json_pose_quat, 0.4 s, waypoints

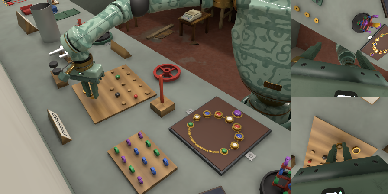R 546 -518 906, 0 0 -100, 28 -96 0, 19. L 457 242 1087, 0 0 -100, 0 -100 0, 110. Base. Camera 944 49 1450, -58 -47 -66, -57 82 -8
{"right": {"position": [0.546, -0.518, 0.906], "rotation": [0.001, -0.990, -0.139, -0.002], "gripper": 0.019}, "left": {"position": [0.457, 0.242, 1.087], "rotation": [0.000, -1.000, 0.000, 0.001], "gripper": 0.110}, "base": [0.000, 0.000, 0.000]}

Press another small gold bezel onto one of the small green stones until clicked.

{"right": {"position": [0.538, -0.357, 0.939], "rotation": [0.002, -0.990, -0.140, -0.001], "gripper": 0.000}}
